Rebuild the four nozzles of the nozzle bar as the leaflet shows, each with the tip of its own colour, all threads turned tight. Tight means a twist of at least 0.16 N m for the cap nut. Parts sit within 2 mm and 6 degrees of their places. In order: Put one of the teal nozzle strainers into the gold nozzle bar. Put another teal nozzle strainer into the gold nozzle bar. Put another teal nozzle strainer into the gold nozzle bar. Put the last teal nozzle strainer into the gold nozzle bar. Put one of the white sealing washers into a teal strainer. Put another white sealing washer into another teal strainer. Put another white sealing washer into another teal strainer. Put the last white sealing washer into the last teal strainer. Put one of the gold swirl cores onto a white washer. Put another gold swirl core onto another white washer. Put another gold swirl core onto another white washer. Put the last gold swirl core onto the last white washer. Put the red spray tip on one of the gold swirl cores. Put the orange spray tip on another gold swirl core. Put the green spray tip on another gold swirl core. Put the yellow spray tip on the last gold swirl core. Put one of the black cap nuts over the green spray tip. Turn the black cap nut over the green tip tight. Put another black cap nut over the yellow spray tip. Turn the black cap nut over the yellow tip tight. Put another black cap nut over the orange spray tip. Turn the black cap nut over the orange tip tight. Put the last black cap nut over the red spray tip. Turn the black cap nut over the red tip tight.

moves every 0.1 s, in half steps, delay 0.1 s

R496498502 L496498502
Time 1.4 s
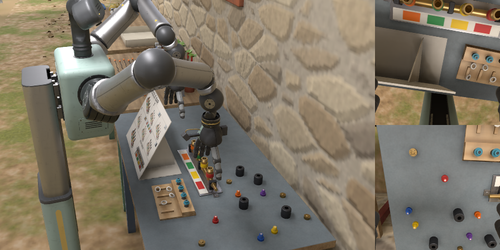C527 R519684537500600500465500594126t500425645i523574647m500574647r477574647e479582480 L487677631499600500534500406126t500576645i523426647m500426647r477426647e447578690

E508500
E527500
R498498500 E556500
L498500502 E587500
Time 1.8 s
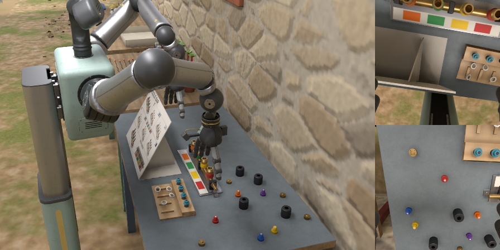C527 R518684537500600500465500594126t500425645i523574647m500574647r477574647e479582480 L487677631499600500534501406126t500576645i523426647m500426647r477426647e447578690

E616500
E638500
E652500
E657500
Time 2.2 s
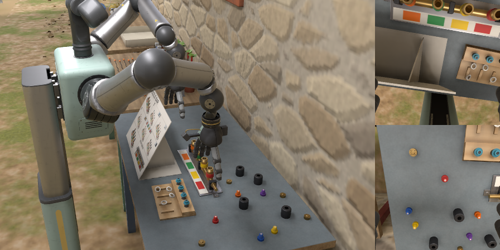C527 R519684537500600500465500594126t500425645i523574647m500574647r477574647e479582480 L487677631499600500534501406126t500576645i523426647m500426647r477426647e448578690

E654500
E640500
R496498502 E619500
E590500
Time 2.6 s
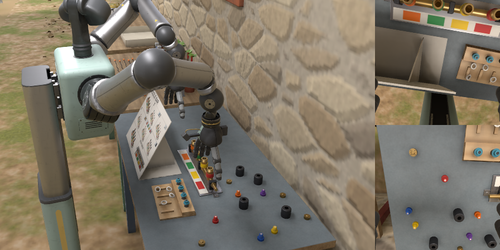C527 R519684537500600500465500594126t500425645i523574647m500574647r477574647e479582480 L487677631499600500534501406126t500576645i523426647m500426647r477426647e448578690

E557500
hold
hold
hold
